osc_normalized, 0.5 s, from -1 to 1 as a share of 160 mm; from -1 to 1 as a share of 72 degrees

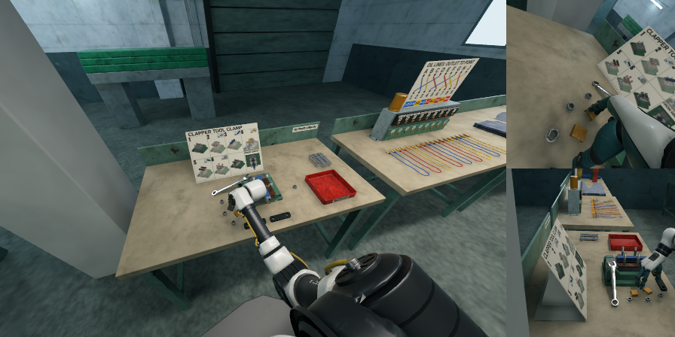R 523 -250 901, 0 -1 -100, 98 19 0, 86, tips 15 -5 125, 23 95 127, 6 98 125, -10 41 66, -22 39 60. Base. Camera 63 -49 1568, 65 -41 -65, -53 -85 0

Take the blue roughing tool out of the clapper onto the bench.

[-0.044, -0.190, 0.613, 0.001, -0.003, -0.346, 0.04, 0.003, 0.107, 0.004, -0.001, -0.095, 0.001, 0.000, -0.120, 0.000, 0.000, 0.000, 0.000, 0.000, 0.000, 0.000, 0.000, 0.000, 0.000]
